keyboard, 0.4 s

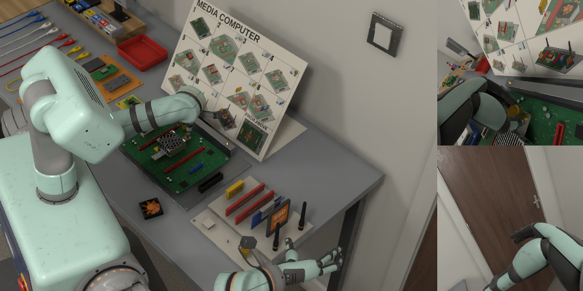R 195 1050 739, 34 34 87, 94 -11 -33, 81, tips 13 -10 103, 18 89 104, 3 90 105. L -72 1243 1267, 1 100 1, 22 0 -98, 17, tips 13 -24 105, 18 -54 106, 3 -53 105. Base. Camera 1306, 1 72 69, 100 -1 0

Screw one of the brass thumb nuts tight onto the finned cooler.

R> a1 L> f1 s1 e50 x16 thumb -1 -2 0 index 0 2 -1 middle 1 2 -1
